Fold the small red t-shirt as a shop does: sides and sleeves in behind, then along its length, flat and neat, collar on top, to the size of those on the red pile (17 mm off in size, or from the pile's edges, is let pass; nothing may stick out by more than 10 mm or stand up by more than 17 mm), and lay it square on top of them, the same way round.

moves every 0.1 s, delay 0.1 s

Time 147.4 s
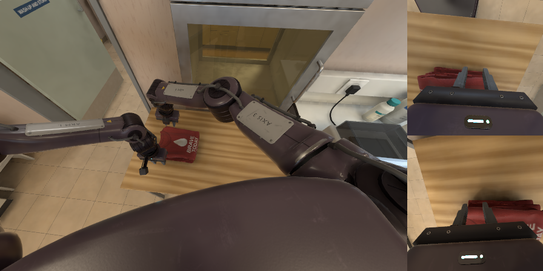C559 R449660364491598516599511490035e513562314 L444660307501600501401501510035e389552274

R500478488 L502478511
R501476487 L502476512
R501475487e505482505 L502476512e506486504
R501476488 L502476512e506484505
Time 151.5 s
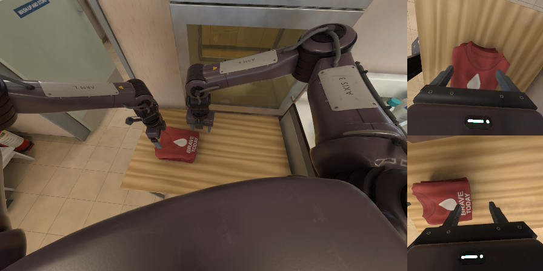C559 R494637340501600509599500486065e561540324 L444649335500600499501501600104e406538286

L500503504501509500500
L500502503501506500500
L500500502500504501500
L500500501
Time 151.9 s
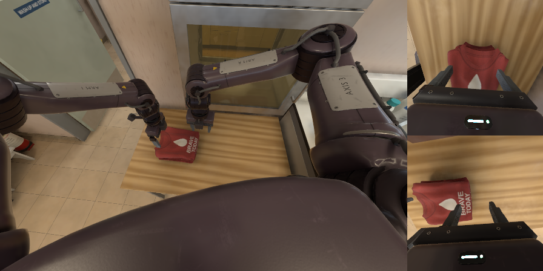C559 R494638340501600509599500486065e561541324 L444650338500600500512500599104e407539287

L500499500500501500500
hold
hold
hold
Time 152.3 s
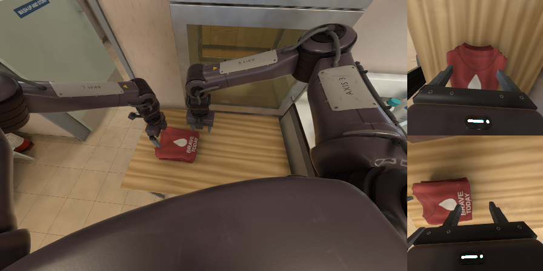C559 R494638340501600509599500486065e561541324 L444650338500600499515501599104e408539287

hold
R500499499
R499499499 L499499498
hold
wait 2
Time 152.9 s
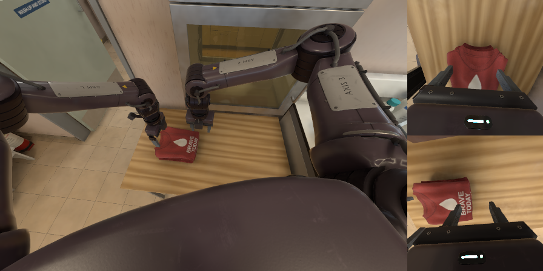C559 R494637340501600509599500486065e560541324 L444650338500600499514501599104e407539287

L501503499
L501506499e499512501
L500510499e498517501
L499513499
L500514499
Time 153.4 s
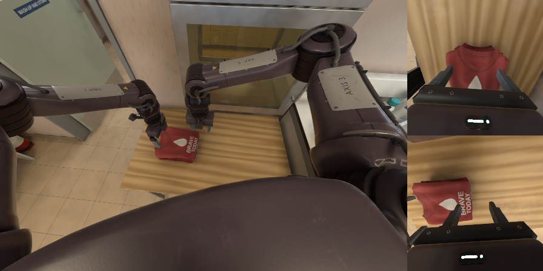C559 R494637340501600509599500486065e560541324 L443653338500600499514501599104e407544287

L501514499501500500500
L501514499
L500513499
L500513499
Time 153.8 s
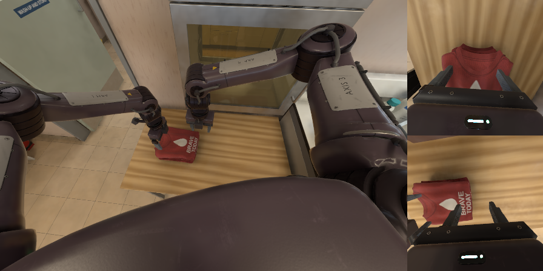C559 R494637340501600509599500486065e560541324 L444659338500600500514500599104e408547288

L500513499
L501511499
L500507499
L500503499
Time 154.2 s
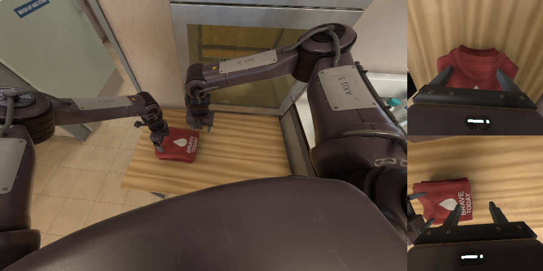C559 R494637340501600509599500486065e560541324 L444665338500600500514500599104e409551288

hold
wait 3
L500500499
L500501499
L500502499
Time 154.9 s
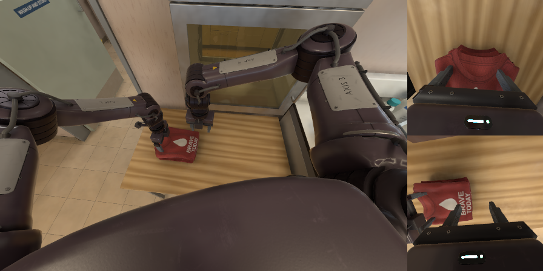C559 R494637340501600509599500486065e560541324 L444666338500600500514500599104e409551289

hold
L500501499
hold
hold
L500501499
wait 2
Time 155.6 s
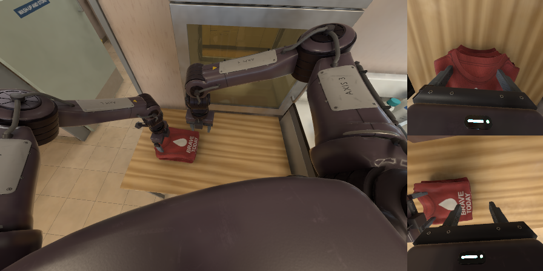C559 R494637340501600509599500486065e560541325 L444667339500600500514500599104e410552289

L500501499
L500501499500500500497
hold
L500501500500500500494
hold
L500501501500500500490
hold
L501501500500500500496
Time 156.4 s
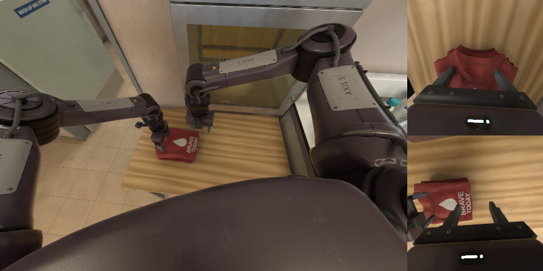C559 R494637340501600509599500486065e560541325 L444667339500600500514500599094e410552289

hold
L500502500
hold
hold
hold
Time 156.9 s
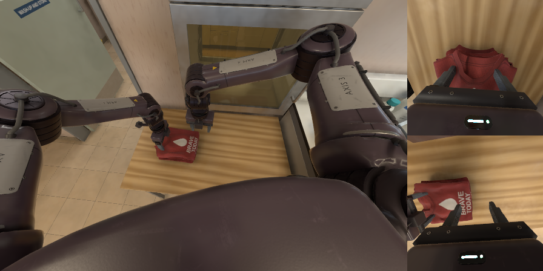C559 R494637340501600509599500486065e560541325 L444667340500600500514500599091e410553289

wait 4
L500499499
L500498499
L500497499
L500495499
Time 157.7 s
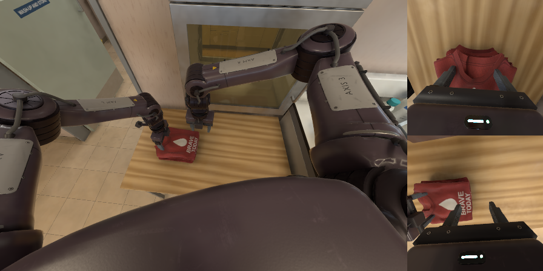C559 R494637340501600509599500486065e560541325 L444667340500600500514500599090e410552289

L500492499
L500490499
L500488498
L500486498
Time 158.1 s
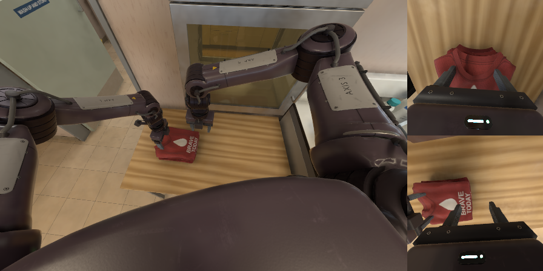C559 R494637340501600509599500486065e560541324 L444664340500600500515500599090e409550289

L500483499
L501481499
L500479499
L500478499
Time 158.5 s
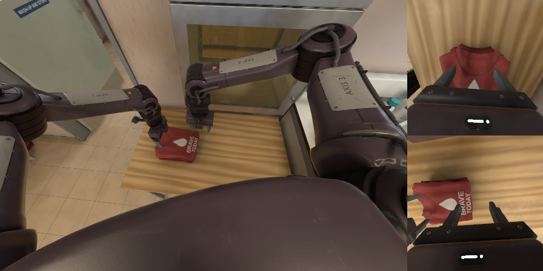C559 R494637340501600509599500486065e560541324 L444656340500600500515500599090e407545287

L500480499
L501484498
L500489498
L500493499
